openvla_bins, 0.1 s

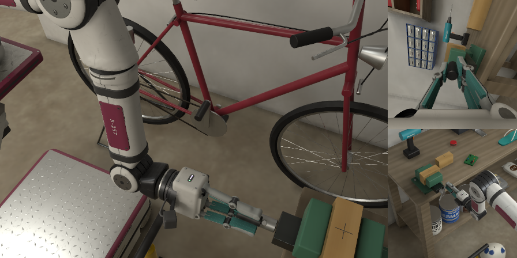R 101 159 649, 91 32 -27, -7 76 65, 19. Camera 1589, 0 -61 -79

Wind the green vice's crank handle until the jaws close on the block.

125 141 133 166 142 115 0
